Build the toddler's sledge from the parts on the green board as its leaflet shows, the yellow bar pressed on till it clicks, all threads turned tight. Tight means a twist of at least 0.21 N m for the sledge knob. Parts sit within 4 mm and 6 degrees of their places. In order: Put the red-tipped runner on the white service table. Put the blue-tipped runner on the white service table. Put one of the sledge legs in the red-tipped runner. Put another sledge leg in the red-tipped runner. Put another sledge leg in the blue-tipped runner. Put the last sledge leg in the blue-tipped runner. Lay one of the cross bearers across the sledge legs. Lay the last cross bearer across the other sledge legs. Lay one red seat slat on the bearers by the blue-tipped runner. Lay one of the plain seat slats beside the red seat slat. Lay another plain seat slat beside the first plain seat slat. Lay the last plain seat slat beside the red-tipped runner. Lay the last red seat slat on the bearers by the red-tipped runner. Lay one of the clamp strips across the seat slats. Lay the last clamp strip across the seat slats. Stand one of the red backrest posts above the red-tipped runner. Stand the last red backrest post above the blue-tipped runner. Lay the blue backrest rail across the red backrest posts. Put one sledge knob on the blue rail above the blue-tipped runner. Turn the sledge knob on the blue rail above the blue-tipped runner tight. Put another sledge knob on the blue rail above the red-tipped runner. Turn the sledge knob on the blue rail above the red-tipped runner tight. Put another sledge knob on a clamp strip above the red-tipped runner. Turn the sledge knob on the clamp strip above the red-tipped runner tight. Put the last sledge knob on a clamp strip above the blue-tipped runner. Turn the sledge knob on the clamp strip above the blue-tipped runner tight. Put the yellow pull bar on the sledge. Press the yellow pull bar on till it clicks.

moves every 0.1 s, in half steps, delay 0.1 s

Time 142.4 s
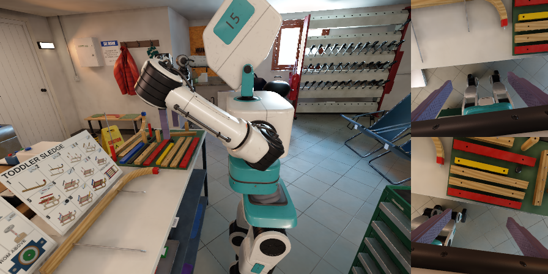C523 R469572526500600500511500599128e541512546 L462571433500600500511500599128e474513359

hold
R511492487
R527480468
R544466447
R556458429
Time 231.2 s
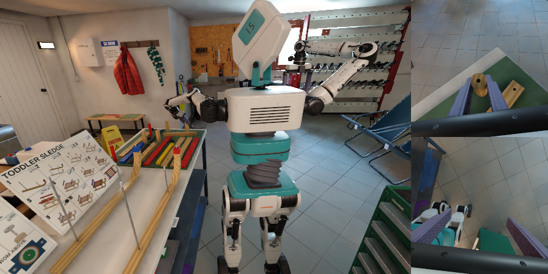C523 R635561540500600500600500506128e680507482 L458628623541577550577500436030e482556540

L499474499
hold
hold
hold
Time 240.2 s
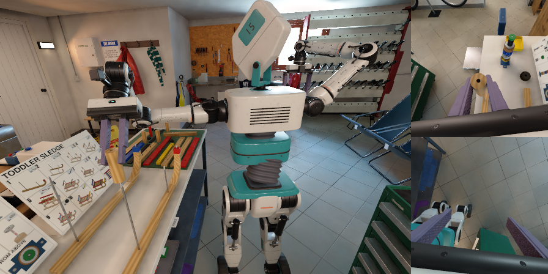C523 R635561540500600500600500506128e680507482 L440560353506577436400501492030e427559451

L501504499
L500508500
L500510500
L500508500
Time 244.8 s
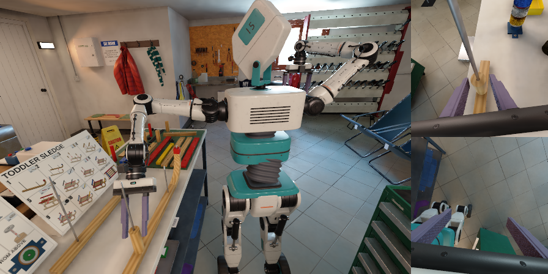C523 R635561540500600500600500506128e680507482 L440625356506576436400501492047e426549468

L499448533
L498468517
L499490504
hold
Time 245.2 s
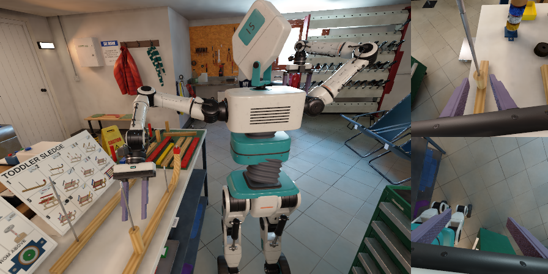C523 R635561540500600500600500506128e680507482 L439616361506576436400500492047e429542476

hold
L475498520500512500500
L445494544500526500500
L420490564500536500500
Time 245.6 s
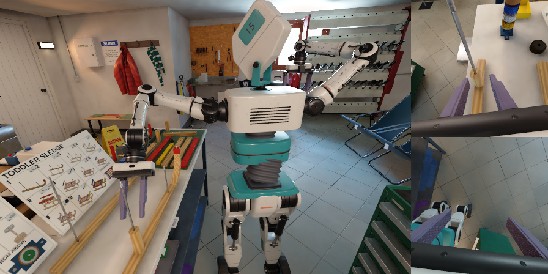C523 R635561540500600500600500506128e680507482 L433615366499576436400500501047e430538480

L406490576500544500500
L399490580500548500500
L399490583500548500500
L403488590500548500500
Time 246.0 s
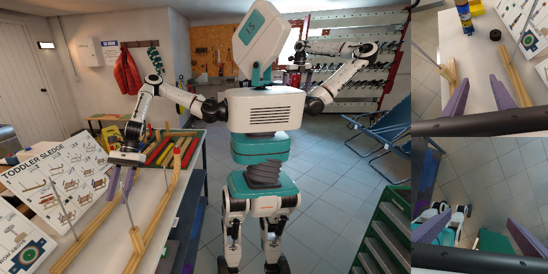C523 R635561540500600500600500506128e680507482 L415613381480576439405501532047e436530489

L412488596500546500500
L419490602501544501500
L425492608503544500500
L431492611501544499500
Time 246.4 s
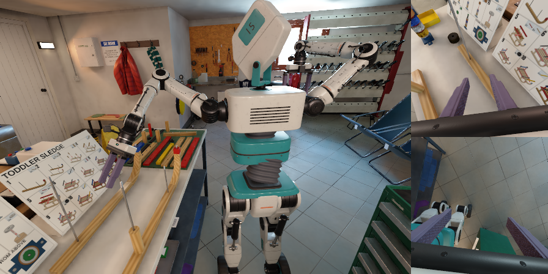C523 R635561540500600500600500506128e680507482 L393611407458576451425501566047e445524502

L435492615501544501500e535484539
L446494620501542501500
L458496623500542500500
L464498625500542500500
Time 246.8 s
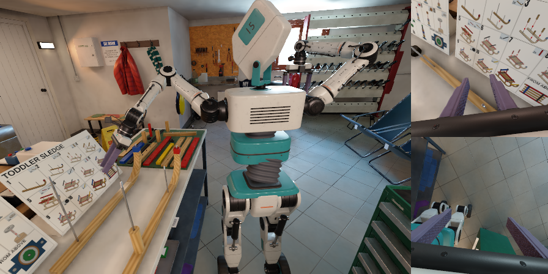C523 R635561540500600500600500506128e680507482 L381609433444576467450501587047e454522512

L468500627503542500500e539494534
L471502627503540500500e537492527
L472500628500540500500e535494525
L471500629500542500500
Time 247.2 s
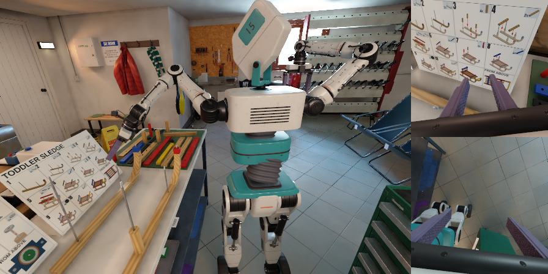C523 R635561540500600500600500506128e680507482 L376609458438577484476501597047e460521517

L474500629501542499500
L482500629501542499500
L489500630501542501500e526498513
L499500632501542501500e526496513
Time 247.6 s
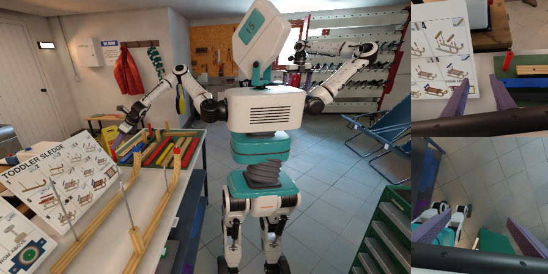C523 R635561540500600500600500506128e680506482 L371609487436577505508501600047e467522523

L509500630501540499500e527498515
L517504630501540499500e527502515
L524506628500542500500e524504515
L531508627500542500500e524506515
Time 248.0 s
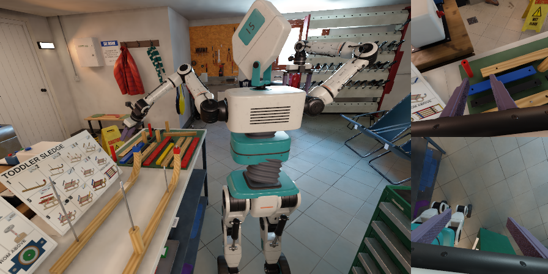C523 R635561540500600500600500506128e680507482 L374610517441577524539501592047e473522526

L536510625503542500500e522508515
L546510623503542500500e522506512
L555510619501542499500e524504512
L562510614500544500500e523508514
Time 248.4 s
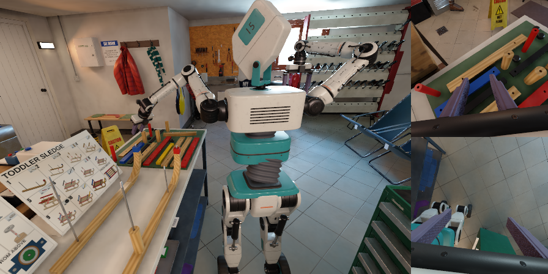C523 R635561540500600500600500506128e680507482 L383612545452577542566500575047e479523529

L564512613500544500500e519510512
L564512613501544499500e514512511
L562510606501542499500e510514510
L552508585500534500500e509512508
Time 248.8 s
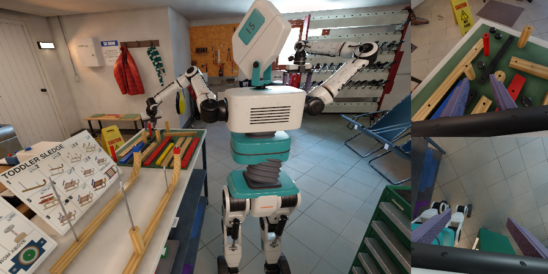C523 R635561540500600500600500506128e680507482 L397615570469577556587500549047e483525532

L538506561500524500500
L519502532501512499500
L504500510
hold
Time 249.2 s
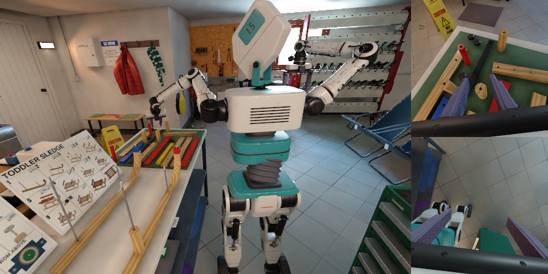C523 R635561540500600500600500506128e680507482 L404616581478577560594500535047e485528534

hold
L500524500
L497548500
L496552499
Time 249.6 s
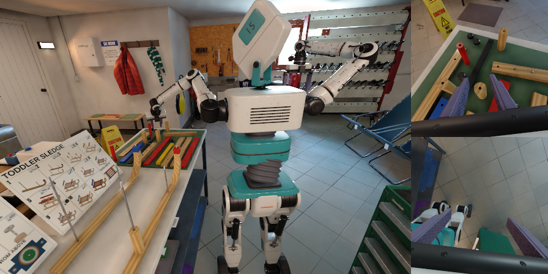C523 R635561540500600500600500506128e680507482 L404619581478577560594499535047e484529534

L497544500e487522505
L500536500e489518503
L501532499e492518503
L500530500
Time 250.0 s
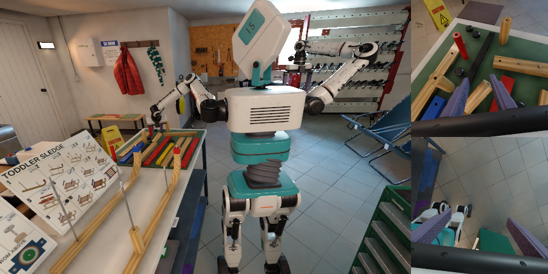C523 R635561540500600500600500506128e680507482 L404629581478577560594499535047e481535536

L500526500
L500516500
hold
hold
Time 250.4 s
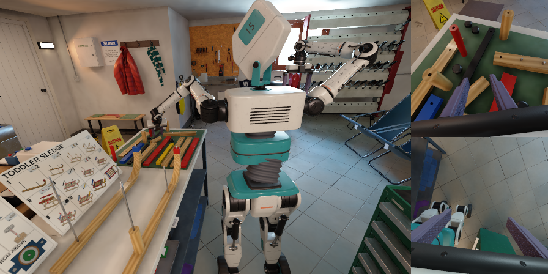C523 R635561540500600500600500506128e680507482 L404633581478577560594499535047e480538536

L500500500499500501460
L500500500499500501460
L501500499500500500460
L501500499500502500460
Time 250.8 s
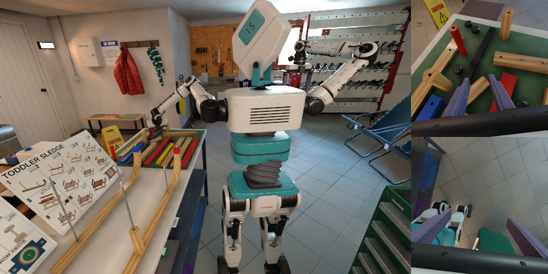C523 R635561540500600500600500506128e680507482 L404633581477577560593500535033e481539536

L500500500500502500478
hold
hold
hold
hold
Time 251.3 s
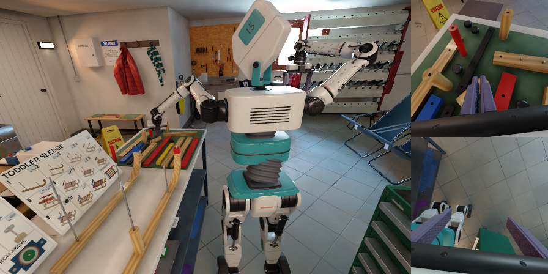C523 R635561540500600500600500506128e680507482 L404633581478577560594500535005e480539536

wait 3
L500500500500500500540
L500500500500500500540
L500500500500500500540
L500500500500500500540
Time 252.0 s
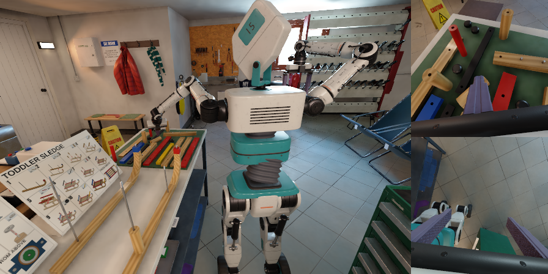C523 R635561540500600500600500506128e680507482 L404633581478577560594500535000e480539536

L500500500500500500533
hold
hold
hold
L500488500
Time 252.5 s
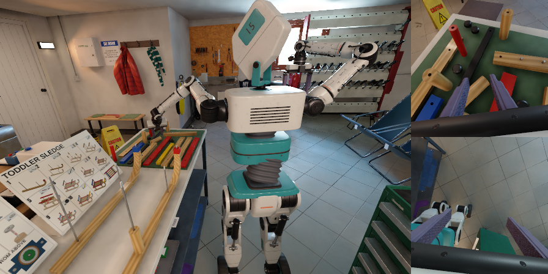C523 R635561540500600500600500506128e680507482 L404633581478577560594500535048e480539536

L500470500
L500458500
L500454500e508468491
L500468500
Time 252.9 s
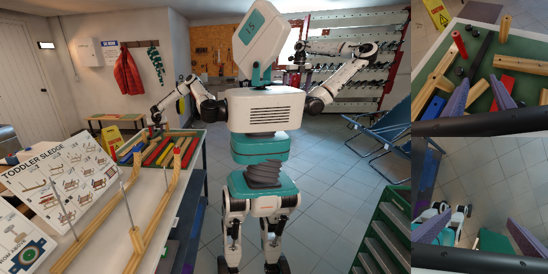C523 R635561540500600500600500506128e680507482 L404628581478577560594500535048e482535536

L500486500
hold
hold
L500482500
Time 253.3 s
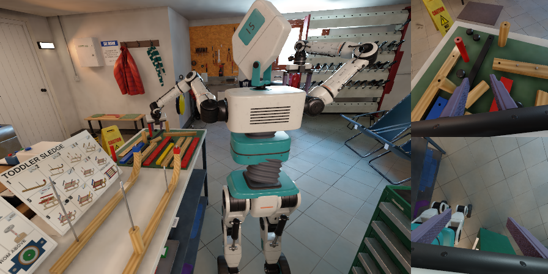C523 R635561540500600500600500506128e680507482 L404623581478577560594500535048e483532535

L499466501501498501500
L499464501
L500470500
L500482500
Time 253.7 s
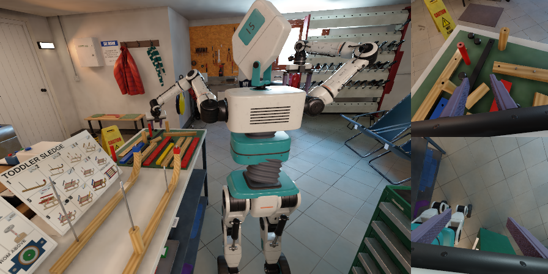C523 R635561540500600500600500506128e680507482 L404618581477576560593500536048e484529534

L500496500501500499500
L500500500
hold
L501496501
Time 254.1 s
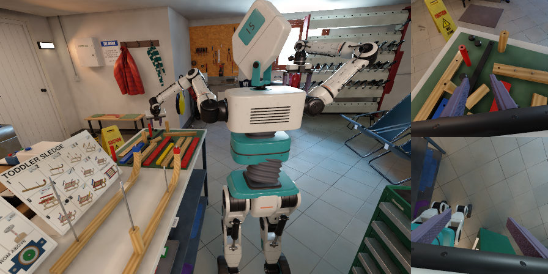C523 R635561540500600500600500506128e680507482 L404615581477576561593500536048e485528534

L501476501
L500450500e508470488
L500426500e514460483
L500416500e518462484
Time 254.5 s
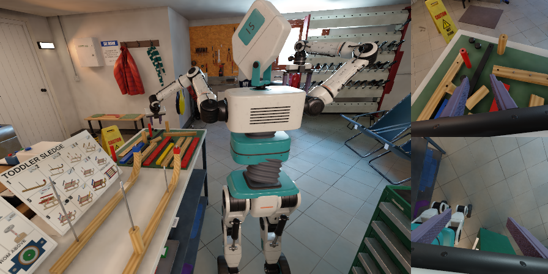C523 R635561540500600500600500506128e680507482 L404610581477576561593500536048e486525533

L500426500e517470485
L500446500e511478488
L500472500
hold
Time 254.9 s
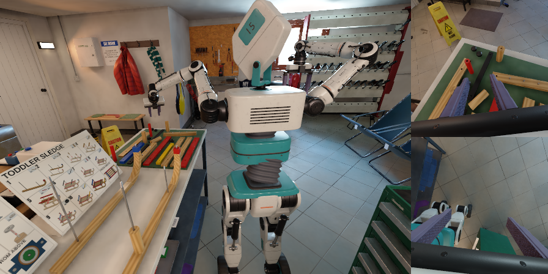C523 R635561540500600500600500506128e680507482 L404594581477576560593500536048e489518529

hold
hold
hold
L495510479486508495500
L490522455470516491500
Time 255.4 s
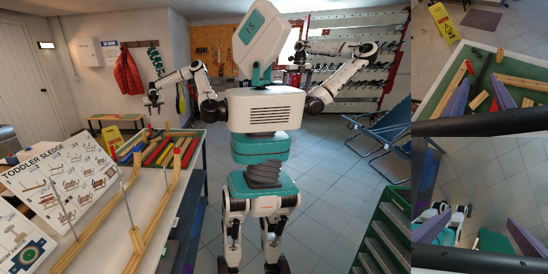C523 R635561540500600500600500506128e680507482 L404593581478577560594500535048e488518529

L486528437462520488500
L484530427456522488500
L482530423452522490500
L482530420450522491500
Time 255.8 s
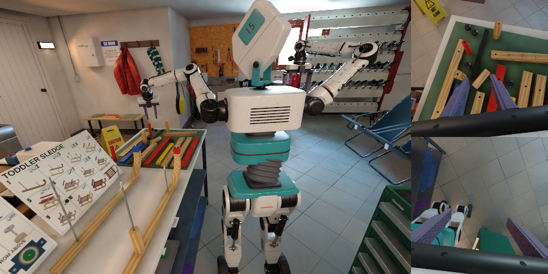C523 R635561540500600500600500506128e680507482 L401599566493593535598500519048e477525530

L481528421452522493500e450540497
L480526420452522496500
L478526421452522498500
L478524421452524501500
